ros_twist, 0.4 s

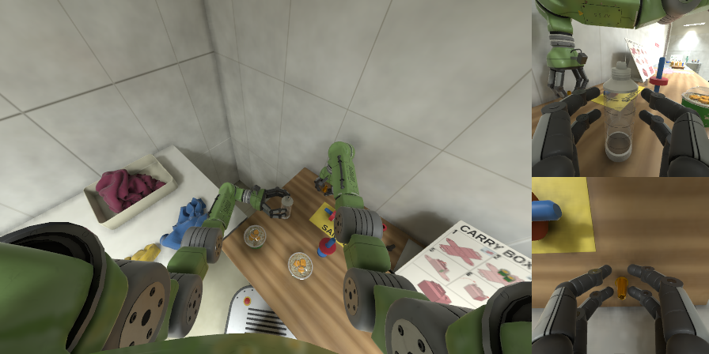R 620 -220 28, -1 -1 -100, 61 79 -1, 21, tips 18 -19 146, 18 18 147, -18 19 147, -18 -18 147. L 477 -29 92, -12 -99 1, -99 12 1, 57, tips 18 36 146, 18 -37 146, -18 -37 146, -18 37 147. Base. Camera 109 8 761, 60 7 -80, 12 -99 0

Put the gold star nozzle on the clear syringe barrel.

right_twist: {linear: {x: 0.000, y: 0.001, z: -0.007}, angular: {x: 0.00, y: 0.00, z: 0.00}}
right_gripper: {position: 0.008}
right_thumb: {thumb_x: 0.000, thumb_y: 0.012, thumb_z: 0.000}
right_index: {index_x: 0.000, index_y: -0.014, index_z: 0.000}
right_middle: {middle_x: 0.000, middle_y: -0.014, middle_z: 0.000}
right_ring: {ring_x: 0.000, ring_y: 0.014, ring_z: 0.000}
left_twist: {linear: {x: -0.002, y: -0.010, z: -0.002}, angular: {x: 0.00, y: 0.00, z: 0.00}}
left_gripper: {position: 0.028}
left_thumb: {thumb_x: 0.000, thumb_y: -0.024, thumb_z: -0.005}
left_index: {index_x: 0.000, index_y: 0.034, index_z: -0.007}
left_middle: {middle_x: 0.000, middle_y: 0.034, middle_z: -0.007}
left_ring: {ring_x: 0.000, ring_y: -0.033, ring_z: -0.007}
cmd_vel: {linear: {x: 0.000, y: 0.000}, angular: {z: 0.000}}
